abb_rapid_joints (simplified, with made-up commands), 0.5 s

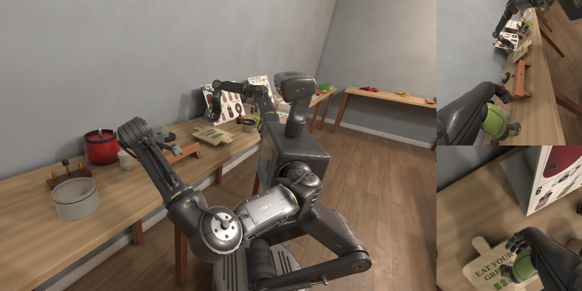R joints -5 111 -7 64 130 -93 78, 361 -576 96, 19 78 -60, -15 -58 -80, 35, tips 15 22 125, 21 71 126, 4 72 125, -12 72 122, -27 74 109. L joints 93 43 -65 84 121 -75 -56, 512 114 173, 23 -25 -94, 13 97 -23, 50, tips 15 -14 124, 23 -79 126, 6 -79 125, -10 -40 66, -21 -39 60. Torso joints 224. Base. Camera 297 710 548, -1 -89 -45, -100 -4 8
T_ROB_R: MoveAbsJ [-4.9,111.5,-6.7,64.2,130.1,-92.9,78.4], v10, fine, tool0;
T_ROB_R: g_MoveTo 34.8;
T_ROB_R: Set_thumb [15.0,21.8,124.5];
T_ROB_R: Set_index [20.9,71.4,125.7];
T_ROB_R: Set_middle [4.1,71.7,125.4];
T_ROB_R: Set_ring [-12.4,72.1,121.8];
T_ROB_R: Set_little [-27.4,74.2,109.3];
T_ROB_L: MoveAbsJ [92.7,42.7,-64.6,83.7,121.4,-75.5,-56.1], v10, fine, tool0;
T_ROB_L: g_MoveTo 50.2;
T_ROB_L: Set_thumb [15.3,-14.2,124.5];
T_ROB_L: Set_index [23.4,-79.4,125.7];
T_ROB_L: Set_middle [6.1,-79.3,125.4];
T_ROB_L: Set_ring [-9.7,-40.1,66.1];
T_ROB_L: Set_little [-21.3,-39.4,59.8];
Set_torso [224.2];
Set_base [0.0,0.0,0.0];

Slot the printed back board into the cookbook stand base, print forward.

T_ROB_R: MoveAbsJ [-38.3,117.9,12.4,48.7,140.8,-88.9,73.5], v300, fine, tool0;
T_ROB_R: g_MoveTo 35.0;
T_ROB_R: Set_thumb [15.0,22.0,124.5];
T_ROB_R: Set_index [21.0,71.3,125.7];
T_ROB_R: Set_ring [-12.5,72.4,121.8];
T_ROB_R: Set_little [-27.4,74.1,109.3];
T_ROB_L: MoveAbsJ [92.7,42.7,-64.6,83.8,121.4,-75.4,-56.1], v10, fine, tool0;
T_ROB_L: g_MoveTo 50.6;
T_ROB_L: Set_thumb [15.2,-14.1,124.5];
T_ROB_L: Set_index [23.4,-79.3,125.7];
T_ROB_L: Set_middle [6.1,-79.2,125.4];
T_ROB_L: Set_ring [-9.7,-40.2,65.3];
T_ROB_L: Set_little [-21.2,-39.4,59.9];
